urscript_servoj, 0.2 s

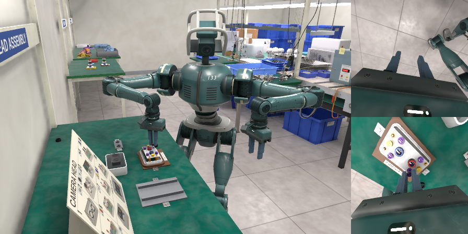R joints 91 44 -94 117 -91 87 70, 391 -148 872, 0 0 -100, 6 -100 0, 12. L joints 91 73 -90 120 -89 92 0, 378 318 896, -1 1 -100, -73 -69 0, 45. Torso joints 320. Base. Camera 1410 350 1434, -87 -33 -36, -35 94 0
servoj([1.5852, 0.7637, -1.6393, 2.0502, -1.5907, 1.5158, 1.2253]) # right
rq_move(227) # right
servoj([1.5965, 1.2772, -1.5680, 2.0896, -1.5535, 1.6050, 0.0013]) # left
rq_move(151) # left
set_torso([0.320])
set_base([0.000, 0.000, 0.0000])

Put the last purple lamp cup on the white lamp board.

servoj([1.5796, 0.7669, -1.6429, 2.0485, -1.5980, 1.5102, 1.2207]) # right
rq_move(232) # right
set_base([0.000, 0.000, 0.0002])
